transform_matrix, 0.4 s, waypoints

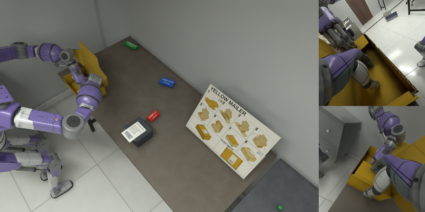R 485 -100 889, 0 6 -100, 0 100 6, 66, tips 15 6 124, 21 88 125, 4 87 125, -12 88 122. L 482 29 819, 1 4 -100, 7 100 4, 51, tips 15 -14 124, 21 -79 125, 4 -81 125, -12 -80 122. Base. Camera 206 -1082 2026, 38 45 -81, 76 -65 0
right matrix: -1.000 -0.004 -0.002 0.485 -0.004 0.998 0.057 -0.100 0.002 0.057 -0.998 0.889; gripper: 0.066; thumb: 0.015 0.006 0.124; index: 0.021 0.088 0.125; middle: 0.004 0.087 0.125; ring: -0.012 0.088 0.122
left matrix: -0.997 0.073 0.005 0.482 0.073 0.996 0.041 0.029 -0.002 0.041 -0.999 0.819; gripper: 0.051; thumb: 0.015 -0.014 0.124; index: 0.021 -0.079 0.125; middle: 0.004 -0.081 0.125; ring: -0.012 -0.080 0.122
base: 0.000 0.000 0.000

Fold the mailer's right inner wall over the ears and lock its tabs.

right matrix: -1.000 -0.004 0.000 0.488 -0.004 1.000 -0.002 -0.092 0.000 -0.002 -1.000 0.860; gripper: 0.056; thumb: 0.015 0.011 0.124; index: 0.021 0.082 0.125; middle: 0.004 0.082 0.125; ring: -0.012 0.083 0.122
left matrix: -0.997 0.073 0.004 0.482 0.073 0.995 0.068 0.032 0.001 0.068 -0.998 0.809; index: 0.021 -0.078 0.126; middle: 0.004 -0.082 0.125
